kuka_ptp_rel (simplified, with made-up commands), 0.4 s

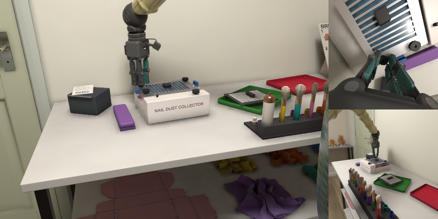R joints 128 -17 11 69 2 -57 166, 881 81 110, 0 0 -100, -55 84 0, 22. Torso joints 530. Base. Camera -50 513 387, 81 -46 -37, -51 -86 -4

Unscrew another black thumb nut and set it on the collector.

PTP_REL {A1 -0.60, A2 2.79, A3 4.12, A4 0.14, A5 -6.21, A6 0.09, A7 -18.23}
GRIP(18.3)
